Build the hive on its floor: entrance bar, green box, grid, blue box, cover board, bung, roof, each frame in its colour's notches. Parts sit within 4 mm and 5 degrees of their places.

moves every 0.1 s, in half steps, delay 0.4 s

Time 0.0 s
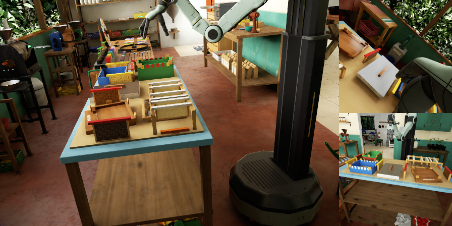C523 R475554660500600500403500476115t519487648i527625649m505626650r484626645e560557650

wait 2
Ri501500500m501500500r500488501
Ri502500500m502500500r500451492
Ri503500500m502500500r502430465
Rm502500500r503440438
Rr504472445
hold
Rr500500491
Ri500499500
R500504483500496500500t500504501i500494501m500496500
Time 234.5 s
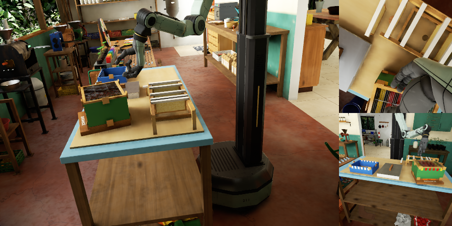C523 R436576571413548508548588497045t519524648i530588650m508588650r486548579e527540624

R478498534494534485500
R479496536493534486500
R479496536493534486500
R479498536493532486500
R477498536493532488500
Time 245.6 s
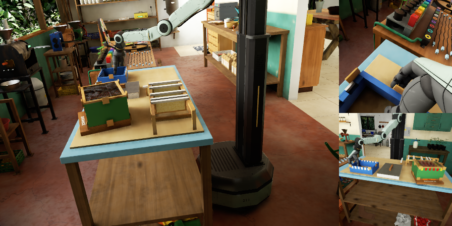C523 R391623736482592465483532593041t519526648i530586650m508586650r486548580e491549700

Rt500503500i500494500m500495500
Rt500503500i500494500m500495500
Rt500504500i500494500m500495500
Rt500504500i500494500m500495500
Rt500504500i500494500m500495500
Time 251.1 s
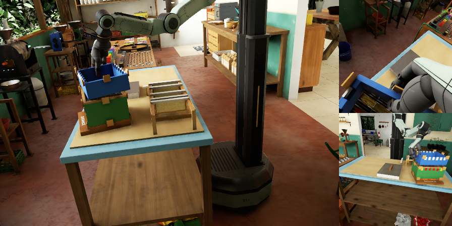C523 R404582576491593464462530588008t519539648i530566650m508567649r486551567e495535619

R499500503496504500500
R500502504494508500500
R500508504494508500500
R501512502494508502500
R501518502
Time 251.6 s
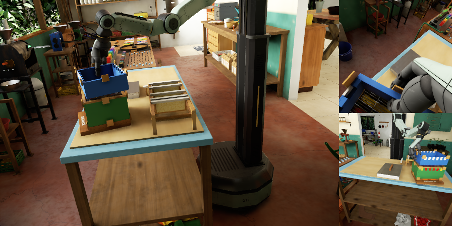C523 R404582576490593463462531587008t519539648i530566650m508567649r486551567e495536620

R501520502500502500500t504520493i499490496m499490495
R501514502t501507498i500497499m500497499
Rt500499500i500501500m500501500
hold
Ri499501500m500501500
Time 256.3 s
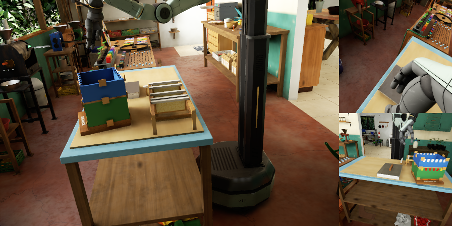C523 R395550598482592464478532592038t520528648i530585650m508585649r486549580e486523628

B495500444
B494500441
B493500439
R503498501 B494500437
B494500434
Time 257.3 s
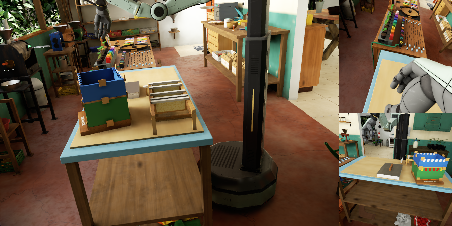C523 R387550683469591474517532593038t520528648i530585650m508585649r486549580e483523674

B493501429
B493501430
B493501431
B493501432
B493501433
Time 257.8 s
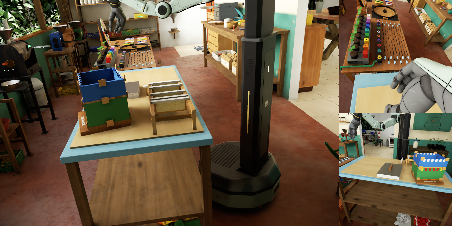C523 R403550742463591484543532584038t520528648i530585650m508585649r486549580e490523702

B494501435
B494501437
B494501439
R499500498 B494500442
B495500445
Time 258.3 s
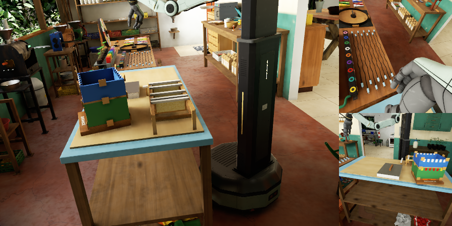C523 R431550788460591494564532570038t520528648i530585650m508585649r486549580e505523728

B495500448
B495500451
B496500455
R499498498 B496500459
B496500463
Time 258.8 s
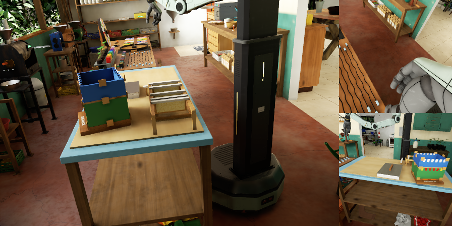C523 R464550821460591503578532554038t520528648i530585650m508585649r486549580e523523746

B497500467
B498500472
R498500501 B498500476
B498500481
R497500499 B498500486
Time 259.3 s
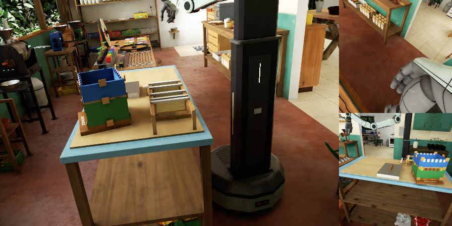C523 R491550839461591510585532541038t520528648i530585650m508585649r486549580e538523756

R497500497 B499500491
hold
B498500499
B494500500
B489500500
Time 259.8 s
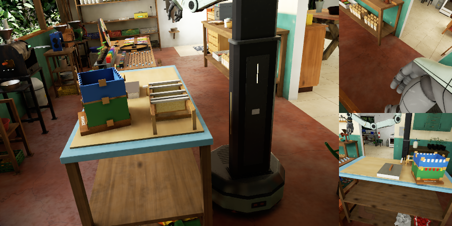C523 R505550846461591512588532534038t520528648i530585650m508585649r486549580e547523760

B483500500
B478500500
B473500500
B468500500
B463500500
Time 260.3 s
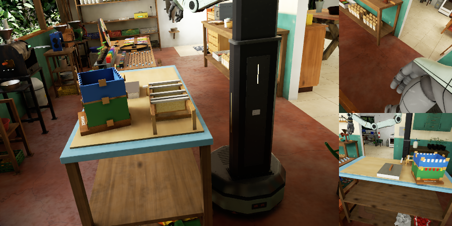C523 R506550845462592512588532534038t520528648i530585650m508585649r486549580e548523758

R501498497 B459500500
B455500500
B451500500
B448500499
B445500499
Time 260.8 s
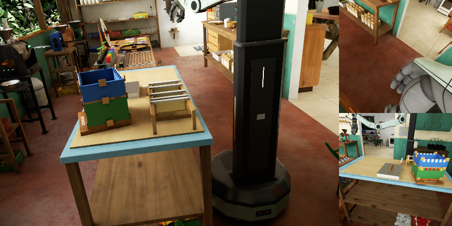C523 R508550827462592513588532534038t520528648i530585650m508585649r486549580e550523743

B442500500
B440500500
B437500500
B436500499
B435500499
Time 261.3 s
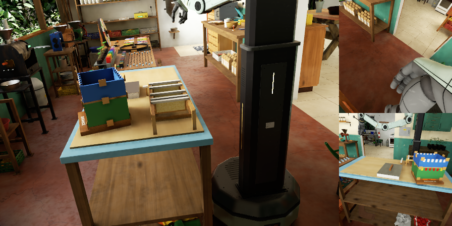C523 R512550799462591513588532534038t520528648i530585650m508585649r486549580e553523715

B435500499
B434500500
B434500500
B435500500
B436500499
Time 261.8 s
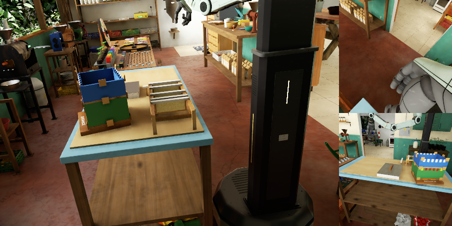C523 R517550764462591513588532534038t520528648i530585650m508585649r486549580e558523681

B438500499
B440500500
B442500500
B446500500
B449500499
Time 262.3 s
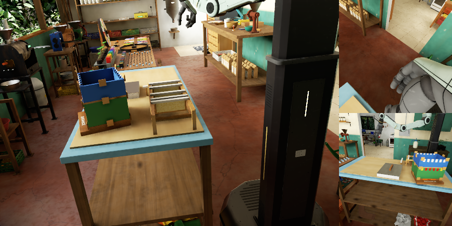C523 R521550729462591513589532533038t520528648i530585650m508585649r486549580e562523646

B452500499
B455500500
B459500500
B464500500
B469500500
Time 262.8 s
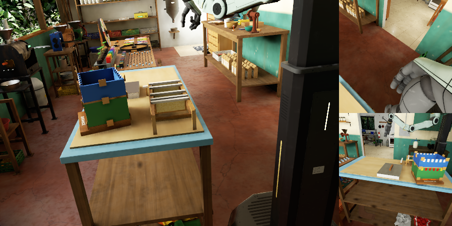C523 R525550699462591513589532533038t520528648i530585650m508585649r486549580e566523615

B474500500
B479500500
B484500500
B489500500
hold
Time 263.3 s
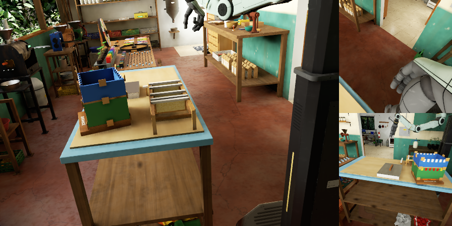C523 R528550678462591513589532533038t520528648i530585650m508585649r486549580e569523594

B499500501
B501500505
B501500510
B501500515
B501500519
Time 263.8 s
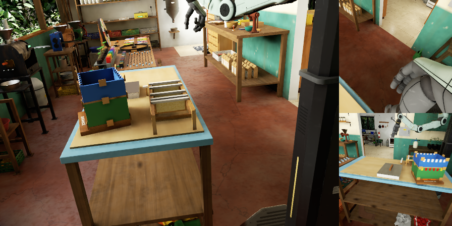C523 R529550672462591513589532533038t520528648i530585650m508585649r486549580e570523586

B502500524
R497500499 B503500529
B503500533
B504500537
B504500541
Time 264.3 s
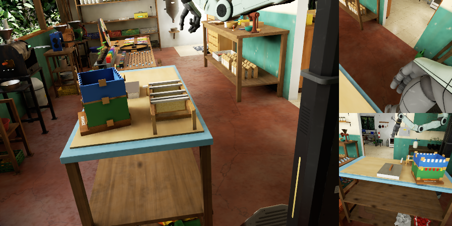C523 R519550668461591511587532538038t520528648i530585650m508585649r486549580e566523584

B504500545
B504501549
B505501552
B505501555
B505501557
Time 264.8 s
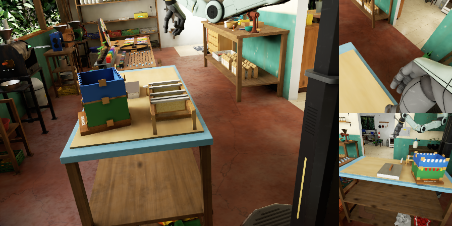C523 R495550653460591505581532549038t520528648i530585650m508585649r486549580e553523577

R499500498 B506501560
B506501563
B506501565
B506501566
B506501568
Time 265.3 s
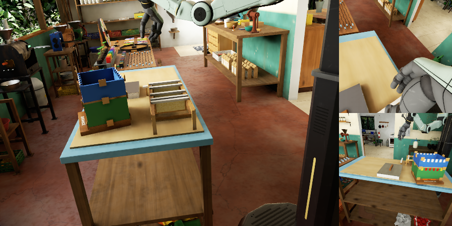C523 R462550624460591497569532565038t520528648i530585650m508585649r486549580e536522562

B506501569
B506501570
R499500498 B506501570
B506501570
B506501570
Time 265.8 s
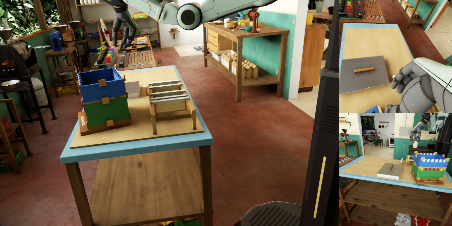C523 R432550581462592487550532580038t520528648i530585650m508585649r486549580e519522540

B506501569
B506501568
B506501567
B506501566
B506501564
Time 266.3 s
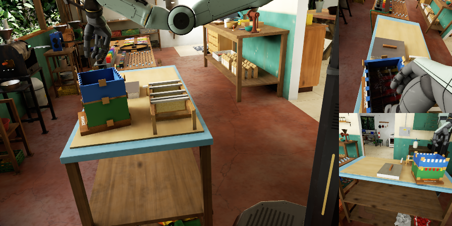C523 R413550528467592477527532591038t520528648i530585650m508585649r486549580e508522512

B505501562
R501498502 B505501559
B505501557
B504501554
B504501551
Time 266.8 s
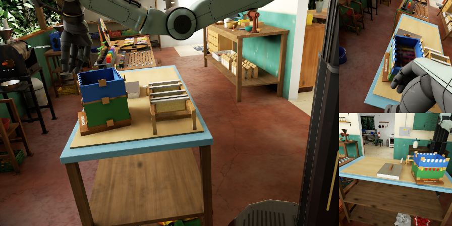C523 R409550476473592470503532595038t520528648i530585650m508585649r486549580e504522484

R501500502 B504501547
B504501543
B503501539
B503501535
B502501532
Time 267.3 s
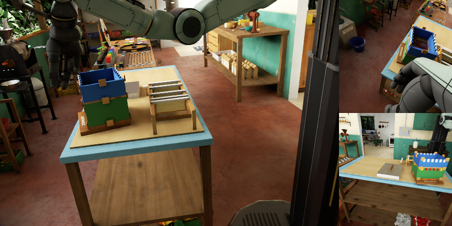C523 R415550433480592465483532593038t520528648i530585650m508585649r486549580e507522460

B502501528
R501500502 B502501523
R499500503 B501501518
R498500505 B500501513
B500501509
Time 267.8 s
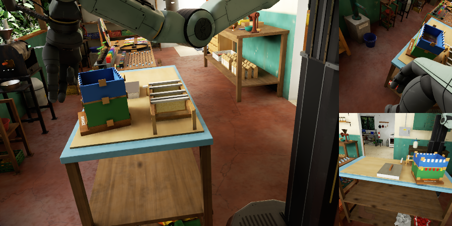C523 R424550406485592462471532590038t520528648i530585650m508585649r486549580e512522445

hold
hold
hold
R492502524506502500500t500502500i500498500m500498500 B500500500
R485502551511504502500t500504500i500496500m500496500
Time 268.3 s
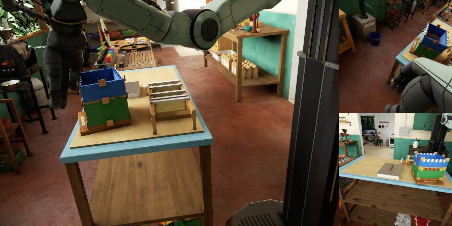C523 R429550397487591462466532588038t520528648i530585650m508585649r486549580e515523439

R479504576516506503500
R475506593518506504500t500500501i501500500m500500501
R476506601520506503500t500505499i500498500m500498500r500500499
R480508601520506501500t499500500i500500501m500499500r500499500
R484506600517506500500t500504499i500499500m500498499r500499500
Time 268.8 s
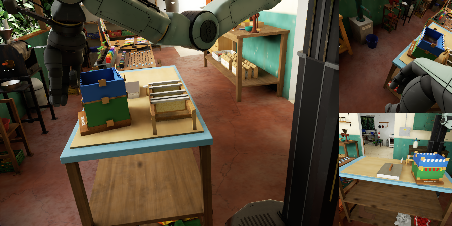C523 R427551404486593467467527591033t520530648i530582650m508582649r486549580e514523440

R487508601515506501500t501512498i499495499m500494498r500500498
R490508604515506501500t500499500i500498500m501500500r500501500
R494508605515504501500t500505499i500495499m500497499r500501499
R496506604515504501500t499493501i501502500m500502501r500500502
R500508603515506501500i500502500
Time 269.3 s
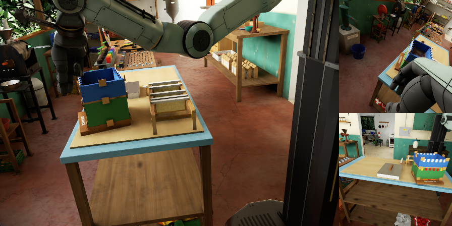C523 R421552433483597484472511595028t520533648i531581650m508580649r486548579e511530449

R504508603513506500500
R506508602513504500500t500498501
R509508603513504500500
R515508603513504500500
R519508602512506498500
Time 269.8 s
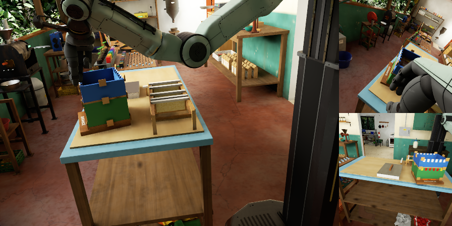C523 R419554459482598497476499597025t519534648i531579649m508579649r486548580e511540461

R521508601512506498500
R524508600510504498500
R529508600510504498500
R533508599510504498500
R535508598507504497500
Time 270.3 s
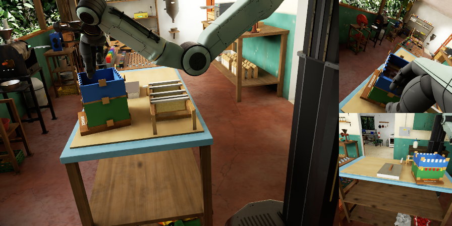C523 R423557491483598509480488597028t519532649i530580650m508579649r486548580e513550474

R538508597507504497500
R543508597507504497500
R548508593507504497500
R551510590505504496500
R552518587505504496500
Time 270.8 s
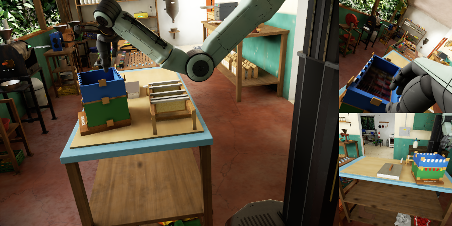C523 R431559516485598517483481597028t519532649i530580650m508579649r486548580e518559486

R553528585503504497500
R553542578503504497500
R553554572503504497500
R555558567503504497500
R559556566501504497500
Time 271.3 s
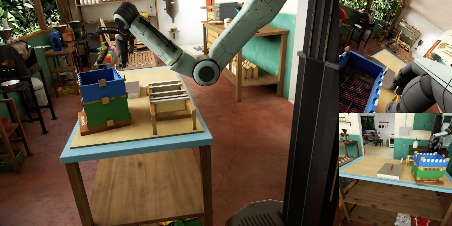C523 R446563544489597522486476596028t519532649i530580650m508579649r486548580e526568498

R561558565499504496500
R561558565499504496500
R564558562499504496500
R567556558499504496500
R565554553496502495500
